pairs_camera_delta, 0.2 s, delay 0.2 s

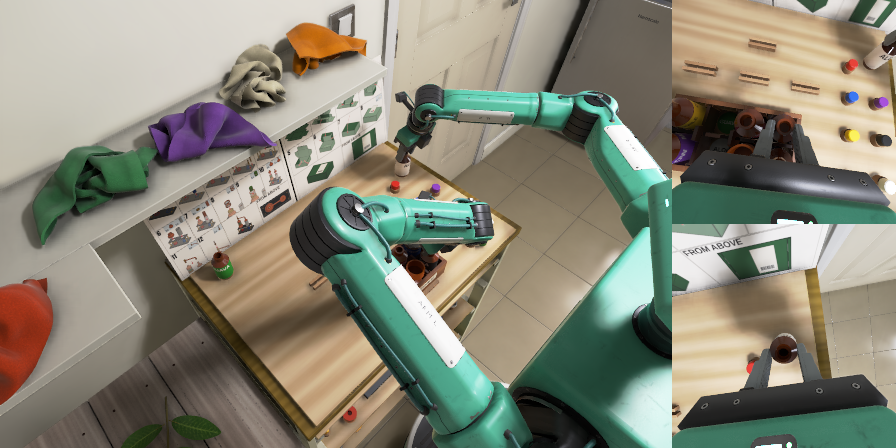R 202 -207 1248, -14 45 88, 73 -55 40, 38. L 194 36 1034, -37 18 91, 73 -55 40, 27. Base. Camera 953, -3 -62 -79

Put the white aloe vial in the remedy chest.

R: position x=+0 y=-3 z=-5 rotation rx=+0.0 ry=+0.0 rz=+0.0 grip=-25 | L: position x=-1 y=-4 z=-4 rotation rx=-0.1 ry=+0.0 rz=+0.0 grip=+14 | base forward=+0 left=+0 turn_left=+0.0
